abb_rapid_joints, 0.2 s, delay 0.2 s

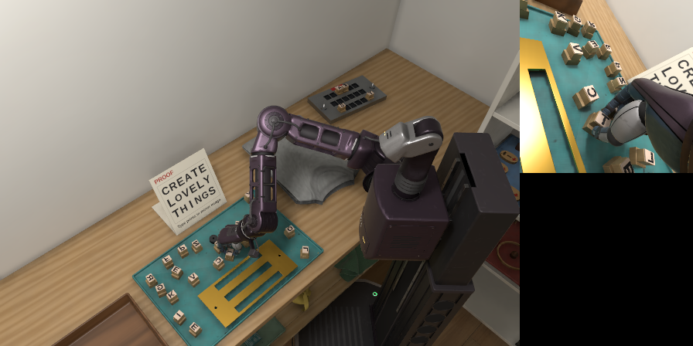R joints 105 16 -126 113 53 -70 122, 486 -19 38, 0 0 -100, 98 -20 0, 9, tips 13 24 104, 13 54 105, 5 37 62, -8 33 55, -17 33 50. Torso joints 593. Base. Camera 384 696 1246, 1 -65 -76, -100 -3 1
MoveAbsJ [104.8,16.2,-126.4,113.4,53.0,-70.1,121.9], vmax, fine, tool0;
g_MoveTo 8.7;
Set_thumb [12.7,24.2,104.4];
Set_index [12.7,54.0,105.4];
Set_middle [5.2,36.9,62.0];
Set_ring [-7.9,33.4,55.2];
Set_little [-17.5,32.9,49.6];
Set_torso [592.7];
Set_base [0.0,0.0,0.0];

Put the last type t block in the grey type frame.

MoveAbsJ [106.0,16.7,-125.7,114.0,54.3,-70.4,121.1], vmax, fine, tool0;
g_MoveTo 0.0;
Set_thumb [12.6,31.8,102.7];
Set_index [13.7,45.0,102.8];
Set_middle [5.2,36.9,59.0];
Set_ring [-7.9,33.4,52.1];
Set_little [-17.5,32.9,47.6];
